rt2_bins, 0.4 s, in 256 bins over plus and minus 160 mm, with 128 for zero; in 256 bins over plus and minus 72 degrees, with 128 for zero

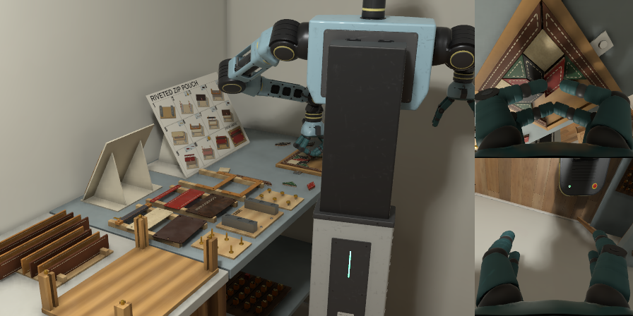R 304 -275 195, 0 0 -100, 0 100 0, 112, tips 19 -66 131, 19 66 131, -19 66 131, -19 -66 131. L 339 180 19, -8 -4 -100, 50 -87 0, 14, tips 19 15 108, 19 -16 108, -19 -6 108, -19 6 108. Base. Camera -1571 -73 739, 90 25 -35, 27 -96 0

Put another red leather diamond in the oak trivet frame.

0 128 128 128 128 128 128 0 128 128 128 128 128 128 128 128 128 128 128 128 129 128 125 127 128 129 255 128 128 128 128 128 128 128 128 128 128 128 128 128 128 128
